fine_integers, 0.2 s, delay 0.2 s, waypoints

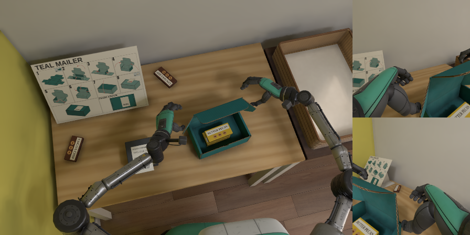R 674 -146 981, -4 63 -78, 84 44 31, 61, tips 15 9 124, 21 84 125, 4 85 125, -12 85 122, -27 87 109. L 589 132 980, 36 -51 -78, -93 -18 -31, 60, tips 15 -9 124, 21 -84 125, 4 -85 125, -13 -85 122, -27 -87 109. Base. Camera 133 163 2121, 37 -1 -93, -3 -100 0
67445,-14631,98088,-12735,-23501,-8007,6074,1458,883,12391,2086,8424,12497,427,8489,12486,-1221,8476,12151,-2741,8728,10926,58864,13218,98046,20905,-19129,9754,6030,1491,-913,12433,2114,-8410,12536,404,-8476,12490,-1274,-8466,12184,-2729,-8745,10895,0,0,0

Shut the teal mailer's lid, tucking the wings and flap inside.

66177,-13291,98051,-13139,-23166,-7240,6068,1461,888,12392,2083,8440,12497,430,8504,12489,-1219,8491,12153,-2738,8725,10927,57948,11137,98028,20776,-18759,9045,6010,1494,-943,12433,2112,-8424,12536,407,-8490,12493,-1271,-8481,12185,-2753,-8658,10902,12,-11,3
